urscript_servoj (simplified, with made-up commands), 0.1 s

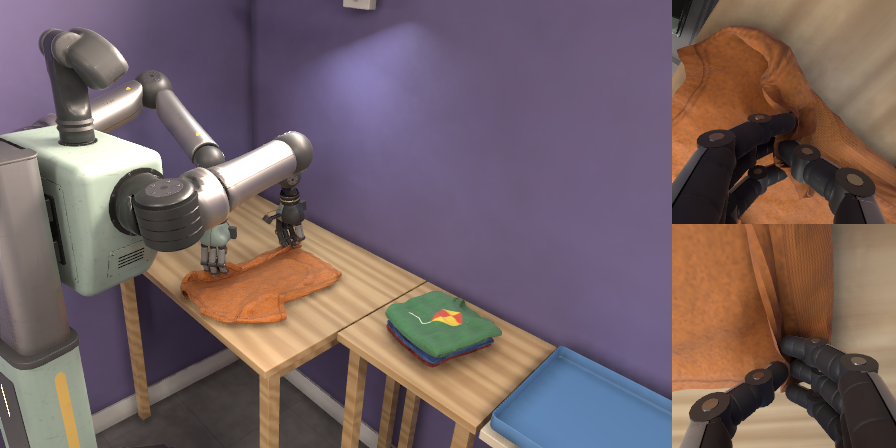R joints 99 4 -118 62 -67 14 71, 658 -52 36, 10 -2 -99, 19 98 0, 0, tips 0 -6 143, 23 7 145, 0 12 147, -23 7 146. L joints 110 5 -115 117 -61 8 47, 382 -14 53, 0 0 -100, 89 46 0, 0, tips 0 4 143, 23 -1 144, 0 -13 148, -23 -1 143. Torso joints 673. Base. Camera -455 -944 788, 75 50 -43, 57 -82 6
right: servoj([1.7199, 0.0638, -2.0595, 1.0765, -1.1731, 0.2493, 1.2419])
right: rq_move(255)
right: set_thumb([0.000, -0.006, 0.143])
right: set_index([0.023, 0.007, 0.145])
right: set_middle([0.000, 0.012, 0.147])
right: set_ring([-0.023, 0.007, 0.146])
left: servoj([1.9207, 0.0865, -2.0022, 2.0400, -1.0643, 0.1336, 0.8154])
left: rq_move(255)
left: set_thumb([0.000, 0.004, 0.143])
left: set_index([0.023, -0.001, 0.144])
left: set_middle([0.000, -0.013, 0.148])
left: set_ring([-0.023, -0.001, 0.143])
set_torso([0.673])
set_base([0.000, 0.000, 0.0000])

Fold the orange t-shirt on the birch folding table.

right: servoj([1.7181, 0.0644, -2.0632, 1.0673, -1.1770, 0.2607, 1.2317])
right: set_thumb([0.000, -0.004, 0.143])
right: set_index([0.023, 0.006, 0.145])
right: set_middle([0.000, 0.006, 0.145])
left: servoj([1.9164, 0.0805, -2.0040, 2.0296, -1.0634, 0.1336, 0.8113])
left: set_thumb([0.000, -0.004, 0.139])
left: set_middle([0.000, -0.001, 0.144])
